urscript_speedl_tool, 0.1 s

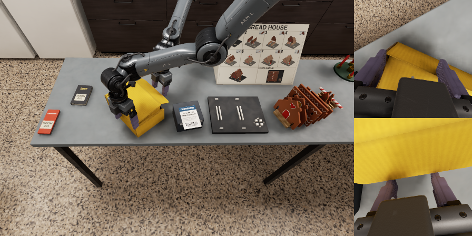R -61 758 662, -12 99 -11, -68 0 74, 62. L -189 732 467, 7 98 -16, -80 15 57, 94. Base. Camera 1678, 3 83 55, 100 -3 0

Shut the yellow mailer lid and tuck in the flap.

speedl(in_tool([0.047, -0.001, -0.078, 0.01, 0.28, 0.03]), a=5) # right
rq_move(86) # right
speedl(in_tool([0.000, 0.000, 0.000, 0.00, 0.00, 0.00]), a=5) # left
rq_move(1) # left
set_base([0.000, 0.000, 0.00])
